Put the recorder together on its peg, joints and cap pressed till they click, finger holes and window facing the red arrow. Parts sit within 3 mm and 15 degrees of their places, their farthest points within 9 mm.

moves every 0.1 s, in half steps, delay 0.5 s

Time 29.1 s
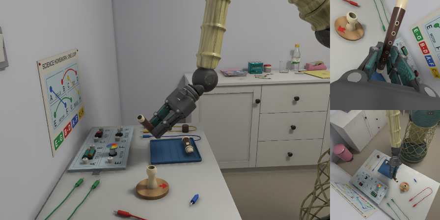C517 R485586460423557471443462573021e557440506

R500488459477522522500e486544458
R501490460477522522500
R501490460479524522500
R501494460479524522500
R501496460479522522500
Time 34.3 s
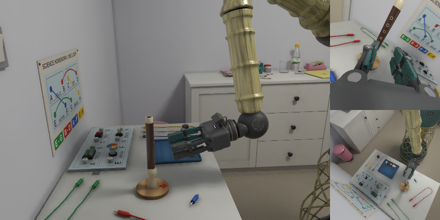C517 R501589435404526486479475595040e552458483

R507500541520478477500
R507500541520478477500e521454541
R507500541520478479500
R508500539520478479500
R508500539520478477497
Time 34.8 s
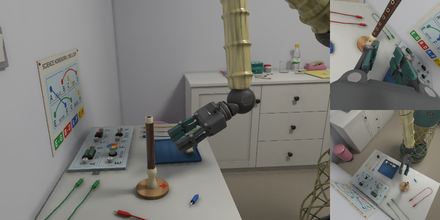C517 R503589445415546473456467583040e555447494

R509498542520478477497
R509498542519478478497
R507500541519478478500
R507500541520478477500
R507500541521478478500
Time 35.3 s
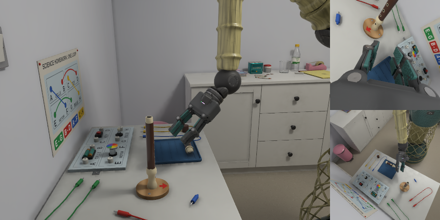C517 R505590456433567468433464565040e560435505

R508498539520478479500
R510498540519478478500
R509500542520478477500
R506502542520478477500
R508504539520476479500
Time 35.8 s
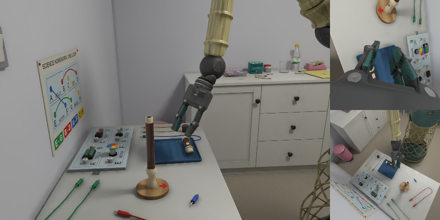C517 R508590469459586471413472540037e565427516

R509508537520476479500e492510502
R508516536521478478500
R507528533520478477500
R507538524518480480500
R506546515511486488500
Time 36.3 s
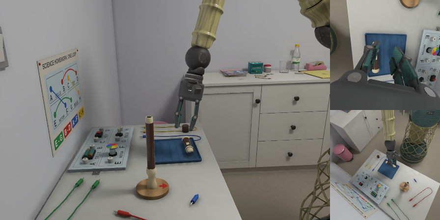C517 R510590481483597481402486516037e566426520

R503544506506494494500
R501526503
hold
R501500498
hold
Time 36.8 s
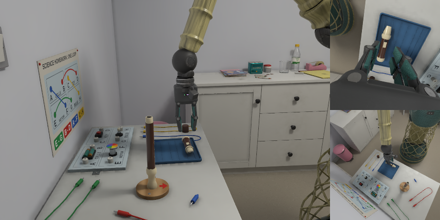C517 R512596489504600496400504496037e561432518

hold
hold
R500498500
hold
R498500499
